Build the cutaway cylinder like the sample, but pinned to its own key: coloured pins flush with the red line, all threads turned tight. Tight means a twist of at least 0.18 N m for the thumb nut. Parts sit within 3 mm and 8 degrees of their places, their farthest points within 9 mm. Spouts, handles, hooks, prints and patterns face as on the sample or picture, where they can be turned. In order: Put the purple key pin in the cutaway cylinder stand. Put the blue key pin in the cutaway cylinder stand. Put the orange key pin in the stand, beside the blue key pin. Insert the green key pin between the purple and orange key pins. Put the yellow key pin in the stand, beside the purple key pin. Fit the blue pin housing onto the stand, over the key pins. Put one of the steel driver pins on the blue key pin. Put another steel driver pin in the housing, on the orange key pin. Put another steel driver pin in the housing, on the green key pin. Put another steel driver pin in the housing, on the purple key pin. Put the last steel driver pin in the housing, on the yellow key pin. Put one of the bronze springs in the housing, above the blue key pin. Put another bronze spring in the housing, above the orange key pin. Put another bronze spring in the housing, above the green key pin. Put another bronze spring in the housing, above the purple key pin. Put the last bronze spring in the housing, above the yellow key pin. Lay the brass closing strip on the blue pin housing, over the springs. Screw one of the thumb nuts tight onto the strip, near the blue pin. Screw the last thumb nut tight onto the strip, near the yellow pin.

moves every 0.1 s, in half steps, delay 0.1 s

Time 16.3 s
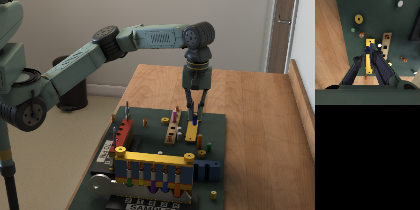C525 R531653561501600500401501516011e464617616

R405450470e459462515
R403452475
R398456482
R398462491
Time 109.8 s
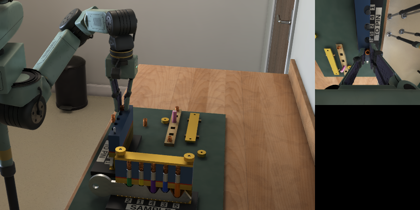C525 R478644555500600500401500515011e436608631

hold
hold
hold
hold
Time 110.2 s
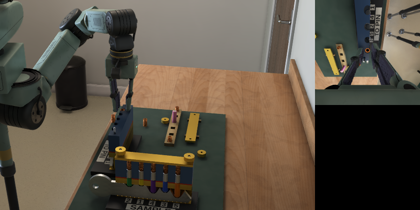C525 R478644555500600500401500515022e436608631

hold
R500488500
R503472500
R511458506
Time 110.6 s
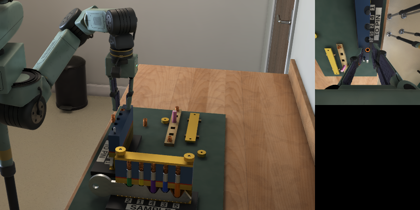C525 R478642555500600500401500515024e436608631

R525452514
R545462529
R563478541
R576500554
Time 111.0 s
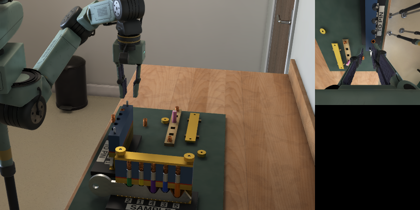C525 R485634559500600500401500516024e438606629

R579516563e513522507
R579530571
R573536574
R567544577
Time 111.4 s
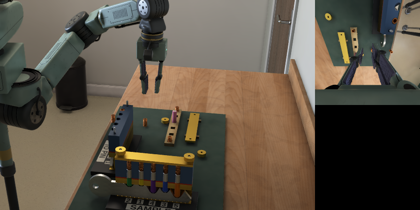C525 R499636571499600500401499515024e441610630

R562550580e497532517
R556554582e483512514
R548554582e480510514
R542556585
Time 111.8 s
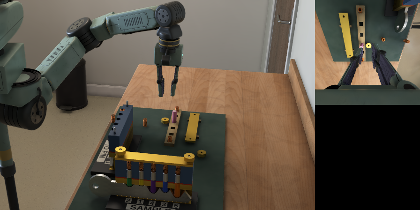C525 R513647589499600500401499515024e441616633

R536560579
R531560571
R521554558
R514544543
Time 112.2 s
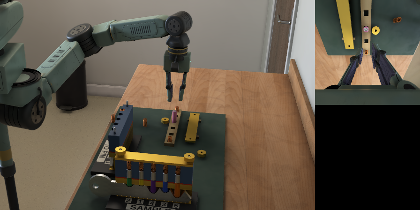C525 R521659605499600500401499515024e440622636

R507534527
R504522516
R501514507
hold
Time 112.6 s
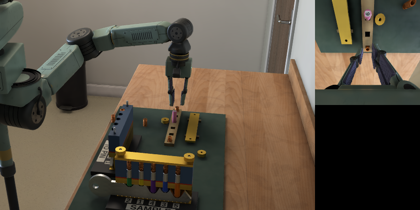C525 R522665610500600500401500515024e439627638

R500502500
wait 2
R501508501
R501516504
R500522503
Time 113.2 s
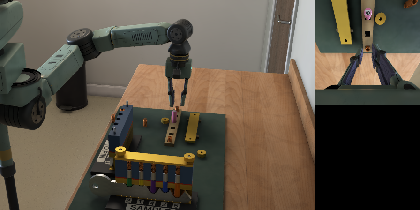C525 R522666610500600500401500515024e439627638

R500520500
R500516500
R500510500
hold
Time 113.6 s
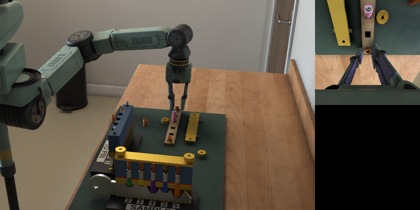C525 R522670610500600500401500516024e439629638

R500502500
R500500500499500499485
hold
R500500500500500500500
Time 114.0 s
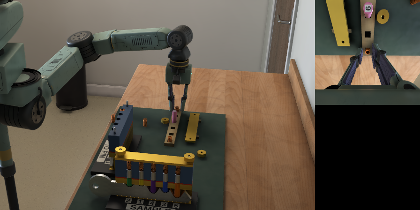C525 R522671610500600500401500515023e438630639

hold
hold
hold
R500500500500500500496
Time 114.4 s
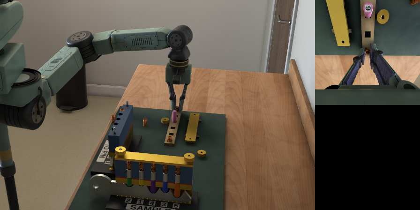C525 R522671610500600500401500515012e438630639

hold
R500498500
R500486500
R499468499
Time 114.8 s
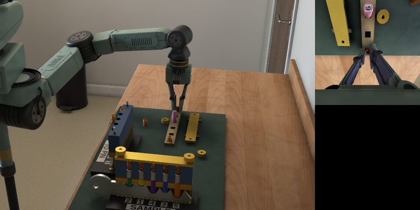C525 R522671610500600500401500515011e438630639

R496446493
R489430483
R473422464
R459422445
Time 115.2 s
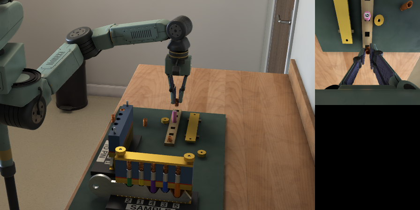C525 R521661609500600500401500515011e439625637

R450430432
R444440423
R443450419
R440454413
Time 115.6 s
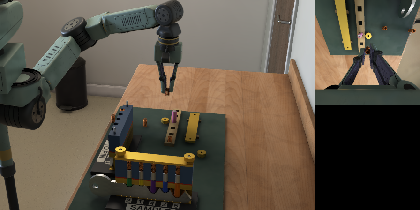C525 R511647596501600501401501515011e436616635

R437460413
R437466413
R437470411
R436474409
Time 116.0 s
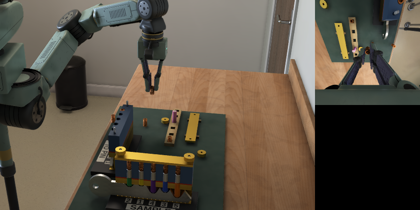C525 R500639580501600501401501515011e434609632

R433480406e519484482
R436488409e527490482
R440498416
R450510429
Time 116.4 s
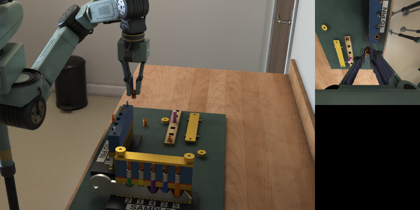C525 R487634561501600501401501516011e436604628

R465520450e523504492
R482526473e533528502
R494524489e525528506
R500516497
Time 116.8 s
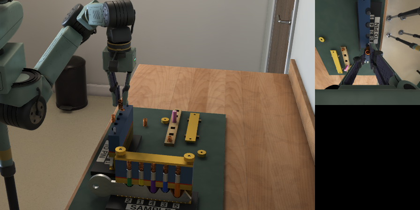C525 R477637548500600500401500515011e441604626

R500506500
hold
hold
hold
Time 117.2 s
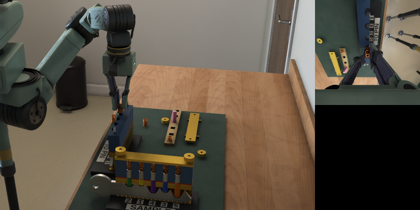C525 R477639548500600500401500515011e442606627

R500504500
R500510500
R500512500
R500512500
R500512500
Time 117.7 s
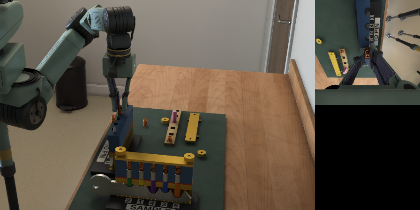C525 R477641548500600500401500516011e442607627

R500512500
R500510500
R500510500
R500508500
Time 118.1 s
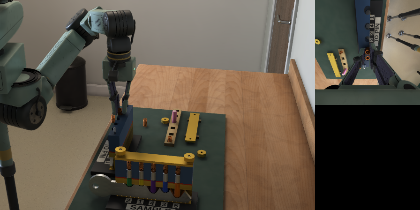C525 R477643548500600500401500515011e442608627

R500504500500500500512
hold
hold
hold
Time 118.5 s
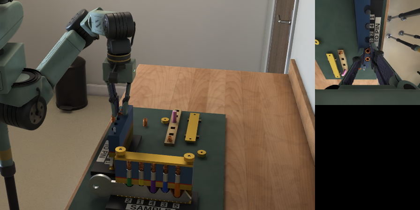C525 R477644548500600500401500515017e442608628

hold
hold
R500488500
R499476504
R496470521
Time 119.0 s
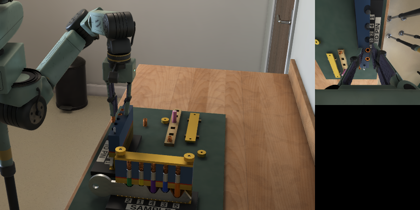C525 R477643548500600500401500515024e442608627

R491472542
R487478569
R482492588e440534545
R480508599e412528548
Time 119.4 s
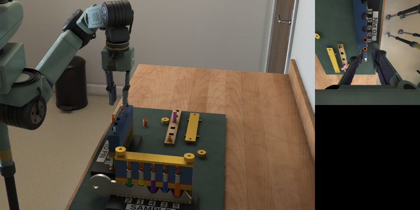C525 R475637556500600500401500516024e437610631

R478520603e389518542
R480534599e388518535
R481548592e391520526
R484564578e399516515
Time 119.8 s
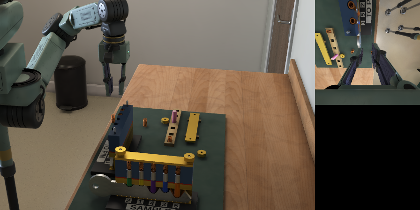C525 R471641577500600500401500515024e417615640

R485576565e412520511
R490580544e443530511
R494574525e470538513
R499558513e484530510
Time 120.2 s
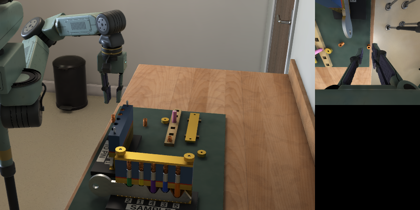C525 R468656591500600500401500515024e399621643

R499542510e490524507
R500524506
R500514503
R501506501
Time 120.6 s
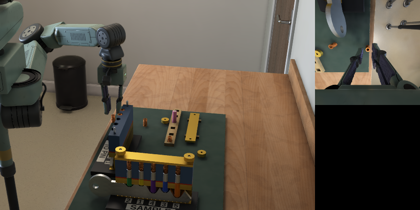C525 R468666593500600500401500516024e397626645

hold
hold
R500506503e493494499
R499514504e486490497
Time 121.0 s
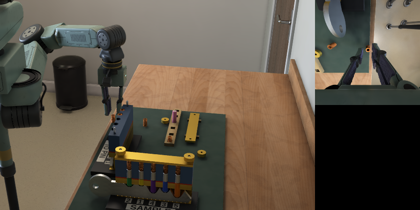C525 R468667593500600500401500515024e397626645

R499518504e484488496
R500518500e486486494
R500516500e492492497
R500512500e497500500
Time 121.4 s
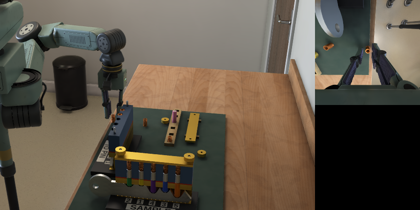C525 R468670594500600500401500515024e394624644

Re499502501
hold
R500500500500500500485
R500500500
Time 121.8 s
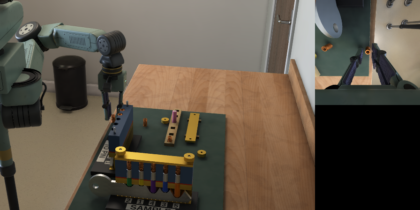C525 R468671594500600500401500515024e394624644

hold
hold
hold
hold
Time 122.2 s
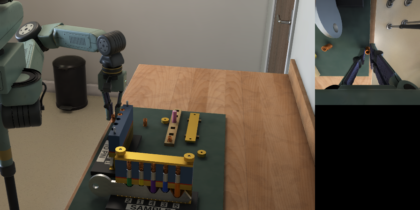C525 R468671594500600500401500515012e394624644

R500500500500500500495
hold
R500498500
R500486500500500500504
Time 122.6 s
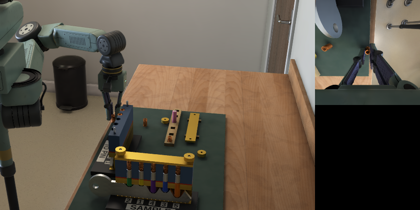C525 R468671594500600500401500515011e394624644

R501468499
R501444490
R503428477
R507418456
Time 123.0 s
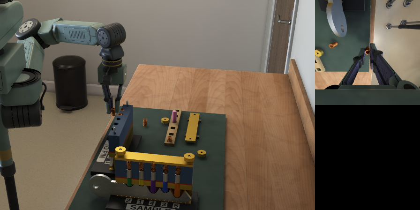C525 R468665593500600500401500515012e395621643

R510416436e557454483
R513422419e589474488
R513434411e609488488
R515446404e613482478
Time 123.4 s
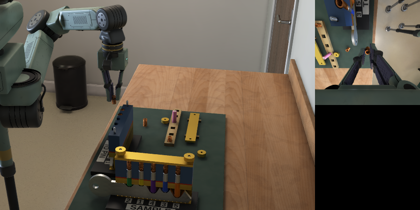C525 R470646579500600500401500516012e407612640

R515452395e615476465
R515462393e606470454
R515472393e585458444
R515484401e571462444
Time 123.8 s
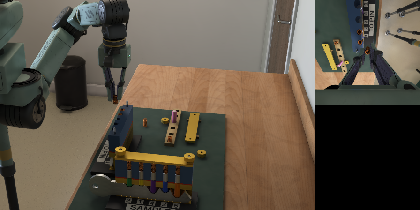C525 R473638560500600501401500515012e430607633

R513494414e572484451
R512508441e560504469
R506518466e544518485
R503518486e531524497
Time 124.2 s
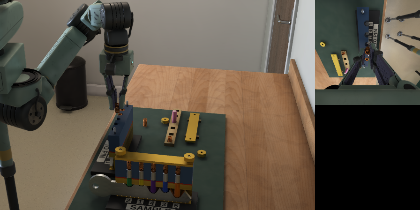C525 R476636542500600501401500515012e444602622

R501514496e524526502
Re513516504
hold
hold
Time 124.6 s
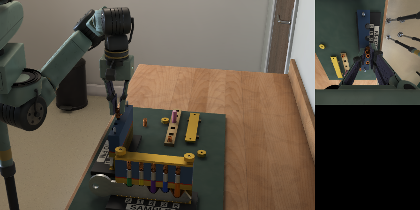C525 R476639540500600500401500515012e450607622

hold
hold
R500504500
R500510500
R500512500
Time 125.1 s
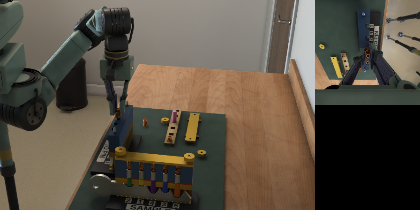C525 R476639540500600500401500515012e450607622

R499512501
R499512501
R500512500
R500512500
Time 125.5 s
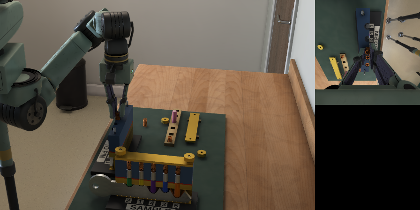C525 R476642541500600500401500516012e450608623

R500510500
R500508500
R500504500500500500511
hold
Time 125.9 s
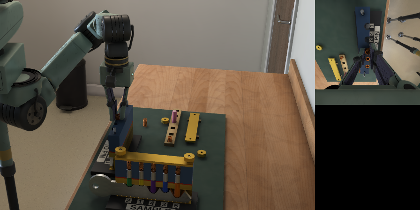C525 R476644541500600500401500515012e450609623

hold
hold
hold
hold
R501488501
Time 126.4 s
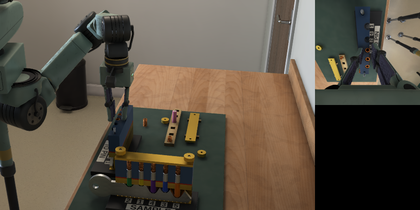C525 R476644541500600500401500515023e450609623

R503474506
R510464524
R518466547
R529474572
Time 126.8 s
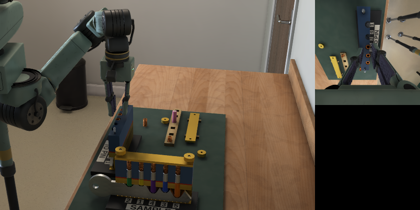C525 R477639543500600500401500515023e449608623

R538484592e464528538
R540500601e445516541
R540514603e440514539
R540532601e436510535
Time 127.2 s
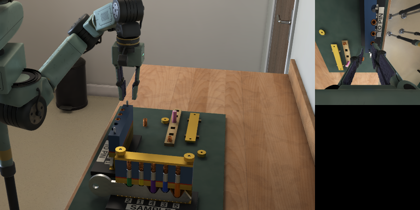C525 R484636560500600499401500516023e442612631

R539550594e445518532
R535568581e445512527
R526580564e459522524
R517588543
